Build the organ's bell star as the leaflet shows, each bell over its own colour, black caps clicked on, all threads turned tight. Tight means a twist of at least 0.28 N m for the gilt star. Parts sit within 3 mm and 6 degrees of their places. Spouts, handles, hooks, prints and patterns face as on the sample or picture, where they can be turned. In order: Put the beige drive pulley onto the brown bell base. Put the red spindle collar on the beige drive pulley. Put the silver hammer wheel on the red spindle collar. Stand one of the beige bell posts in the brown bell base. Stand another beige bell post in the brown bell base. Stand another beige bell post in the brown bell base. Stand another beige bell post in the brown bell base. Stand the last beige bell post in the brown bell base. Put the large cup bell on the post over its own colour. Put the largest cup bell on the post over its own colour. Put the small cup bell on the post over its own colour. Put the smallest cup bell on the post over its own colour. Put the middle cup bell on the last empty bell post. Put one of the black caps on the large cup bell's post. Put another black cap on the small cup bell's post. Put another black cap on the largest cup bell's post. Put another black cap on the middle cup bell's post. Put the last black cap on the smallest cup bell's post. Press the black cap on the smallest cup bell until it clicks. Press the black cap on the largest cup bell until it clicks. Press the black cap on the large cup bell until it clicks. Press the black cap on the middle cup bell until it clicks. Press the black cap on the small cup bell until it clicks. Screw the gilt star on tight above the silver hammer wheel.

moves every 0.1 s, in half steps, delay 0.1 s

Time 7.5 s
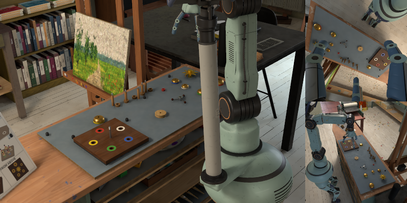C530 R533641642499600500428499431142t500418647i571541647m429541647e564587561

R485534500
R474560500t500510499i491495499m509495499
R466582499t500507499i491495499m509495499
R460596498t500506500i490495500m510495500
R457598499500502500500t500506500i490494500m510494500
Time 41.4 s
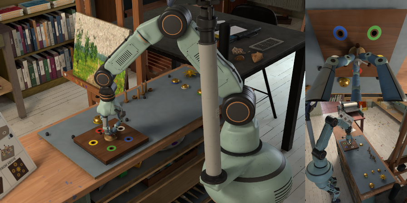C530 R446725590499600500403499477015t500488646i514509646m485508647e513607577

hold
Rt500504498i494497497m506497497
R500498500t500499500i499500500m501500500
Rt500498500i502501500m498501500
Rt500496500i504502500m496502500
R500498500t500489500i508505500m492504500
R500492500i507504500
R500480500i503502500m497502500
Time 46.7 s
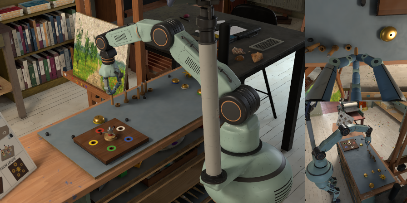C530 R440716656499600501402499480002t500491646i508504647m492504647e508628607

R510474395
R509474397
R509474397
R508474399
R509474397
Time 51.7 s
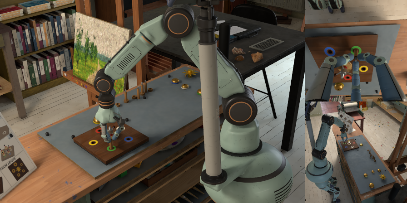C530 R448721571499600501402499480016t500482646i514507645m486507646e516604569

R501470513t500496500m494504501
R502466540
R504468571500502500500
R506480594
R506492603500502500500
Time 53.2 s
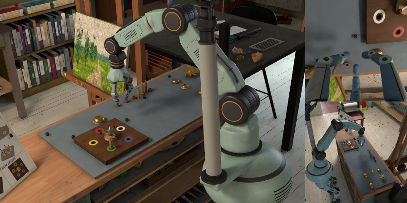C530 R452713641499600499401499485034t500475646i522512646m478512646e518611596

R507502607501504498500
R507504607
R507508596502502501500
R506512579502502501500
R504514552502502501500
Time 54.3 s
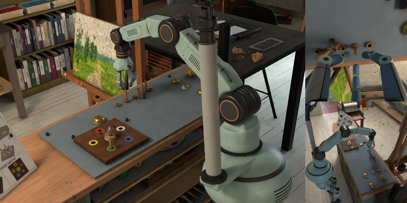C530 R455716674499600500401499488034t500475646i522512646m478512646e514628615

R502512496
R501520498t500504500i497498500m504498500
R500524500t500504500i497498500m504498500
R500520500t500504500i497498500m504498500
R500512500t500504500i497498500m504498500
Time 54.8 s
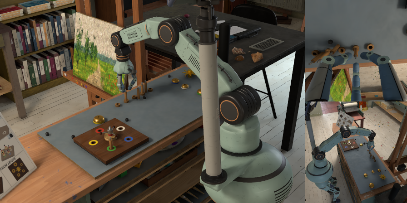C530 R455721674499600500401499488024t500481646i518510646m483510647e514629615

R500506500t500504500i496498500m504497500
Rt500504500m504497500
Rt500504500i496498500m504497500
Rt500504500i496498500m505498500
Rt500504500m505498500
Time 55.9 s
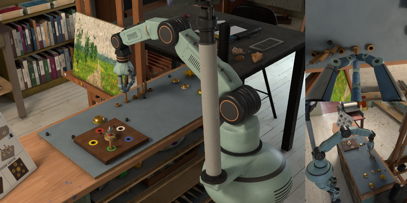C530 R455722674499600500401499488003t500491647i510506647m493504647e514630616

Rm505497497
R500498500
R501484498
R498468490
R490460463
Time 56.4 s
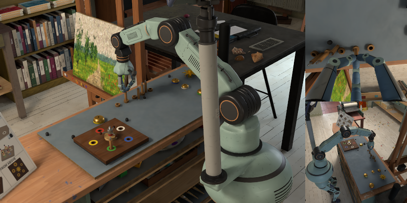C530 R455720674499600500401499488002t500492646i510505646m494504646e514629615

R481464433
R474472408
R470482396
R469486393
R467486393
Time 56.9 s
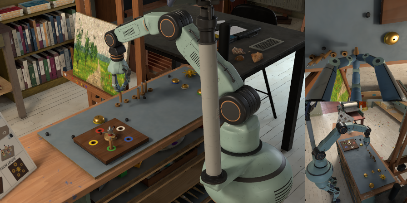C530 R449712655499600501401499488002t500492646i510505646m494504646e514619604

R468486391
R468486391
R469486393
R468486395
R469486393
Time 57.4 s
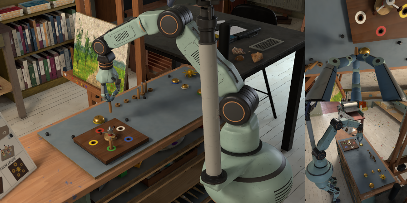C530 R441708626499600501401499488002t500492646i510505646m494504646e513611590

R468486391
R469486393
R468490395
R471498401
R474510408m505498498
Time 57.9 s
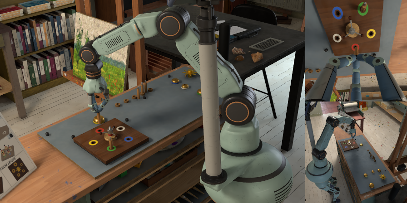C530 R433705597499600501401500488002t500492646i510505646m494504646e511609578

R481528433
R488538462
R494536484
R499526497
R502516501
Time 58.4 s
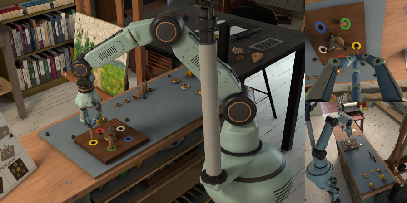C530 R428712581500600500401500488002t500492646i510505646m494504647e506612573

R502510501
hold
hold
hold
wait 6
R499508502
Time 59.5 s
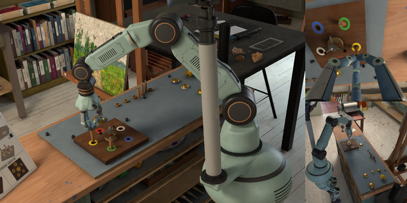C530 R428714581500600500401500488002t500492646i510505646m494504647e506612573

R497516503
R497516503
R499514502
R503512499
R503512497
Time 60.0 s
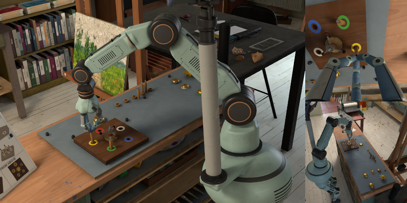C530 R428717582499600500401499488002t500492646i510505646m494504647e505614573

R501518498
R500526500
R500528500i496496498m505498497
R503528499500500500500
R503528499
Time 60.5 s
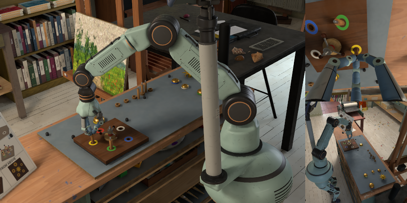C530 R428721582499600500401499488001t500492646i510506645m495503646e503615573

R503528499
hold
R500528500
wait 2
R500518500t500502499i496498499m503498498
R500510500t500501500i499499500m501499500
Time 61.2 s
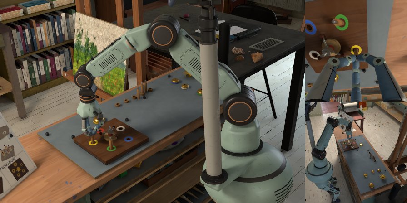C530 R428722582498600500401498488001t500492645i510505645m494503645e503615574

R500506500t500499500i501500500m499500500
R500502500t500497500i503502500m497502500
R501498498t500495500i505503500m495503500
R501494498t500484501i514508501m485509501
R502482501i511506501
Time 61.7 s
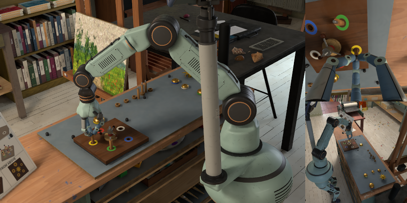C530 R428722582499600500401499488007t500488645i512507645m492504645e503615573

R505470509t500491501i506504502
R513466531i501501501
R523468558
R534478579
R538488590
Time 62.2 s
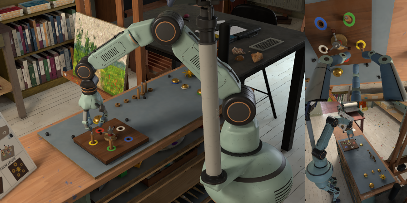C530 R431715588499600500401499488034t500475647i522513647m479512646e508611576

R540496595
R540500595
R540500595
R540500595
R541500598
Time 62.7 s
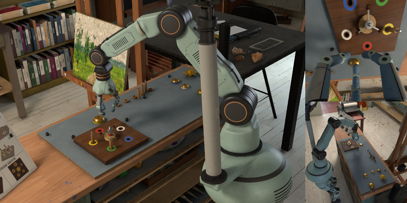C530 R441713613499600500401499488034t500475647i522513647m478512646e514609586

R540500595
R540500595
R540502595
R540500595
R540500595
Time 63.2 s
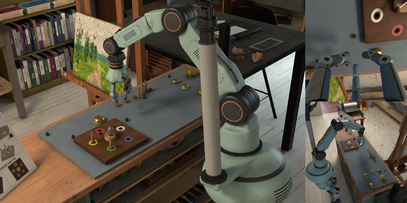C530 R452713640499600500401499488034t500475647i522513647m478512646e518611597

R540500595
R539500597
R539502597
R539504593
R535508582
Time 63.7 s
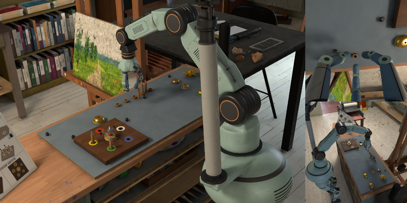C530 R463713666499600500401499488034t500475647i522513647m478512646e521617609

R528512566
R518514545
R510514524
R502510510
R501504503
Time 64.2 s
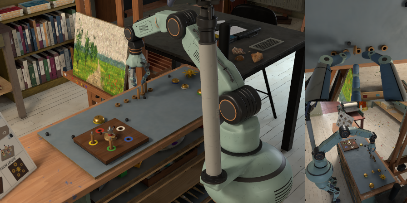C530 R470716681499600500401499488034t500475647i522513647m478512646e522624618

hold
hold
R500504500t500506500i496498500m504498500
R498510499
R498520499t500506500i496498500m504498500
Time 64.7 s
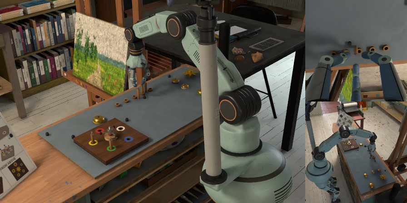C530 R470717682499600501401499488030t500478647i520512647m480511647e522624618

R500524500t500506500i496497500m504498500
R500520500t500506500i496497500m504498500
R500512500t500506500i496497500m504498500
R500506500t500506500i495498500m504498500
Rt500506500i495498500m504497500
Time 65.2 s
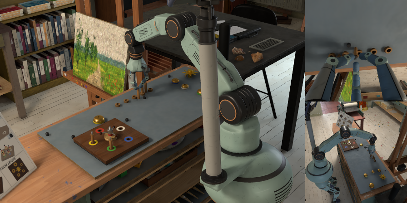C530 R470722682499600500401499488015t500487647i514508647m486508647e521626619

Rt500506500i495498500m504497500
Rt500506500i495497500m505497500
Ri495497500m505498500
Ri495497500m505497500
Rt500504497i496497497m504498497
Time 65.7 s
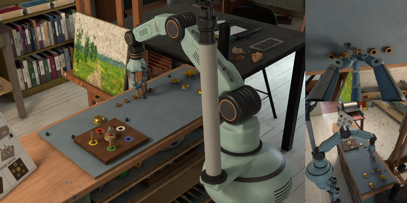C530 R470722682499600501401499488002t500494648i509505648m490506648e521626619

Rt500506496i494496495m506496495
Ri494497495
Rt500504498m506497497
R500498500
R501486498
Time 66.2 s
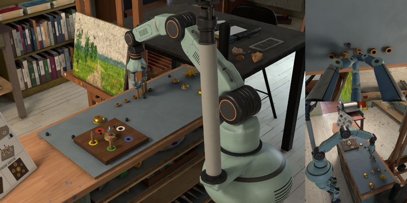C530 R470722682499600500401499488000t500496646i509505646m491504646e521626619

R499472493
R498464469
R496464442
R494474417
R494486402
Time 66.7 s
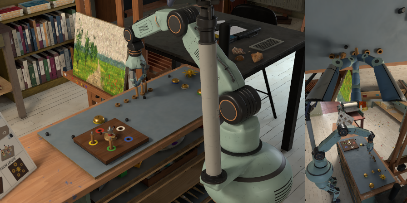C530 R469714673499600501401499488000t500496646i509505646m491504646e523619614

R494494397
R494496397
R494496397
R492496397
R494496397
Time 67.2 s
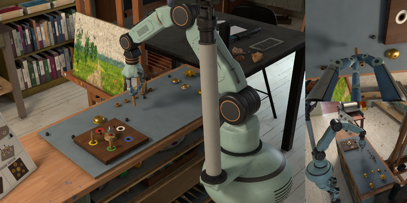C530 R467712645499600501401499488000t500496646i509505646m491504646e526607598

R494496395
R494496397i493498497m506499497
R494496397
R492496397
R492496397
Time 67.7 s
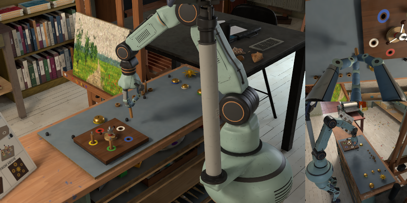C530 R466711617499600501401499488000t500496646i509505647m491505646e529599585

R494496397
R495500400
R494506413
R496512429
R496512453
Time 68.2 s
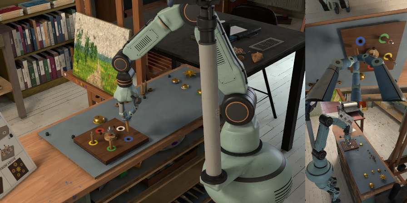C530 R464712591499600501401499489000t500496646i509506647m491505646e532596575

R499510478
R499510491
R500506496
hold
hold
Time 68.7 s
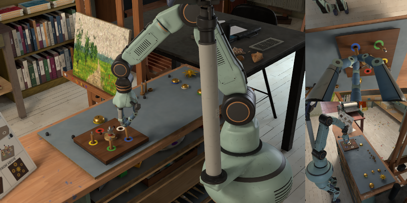C530 R464714586499600500401499489000t500496646i509506647m491505646e530596573

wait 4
Rt500502499m507498497
hold
hold
R502508501
R504516500
R504518500
R502514501
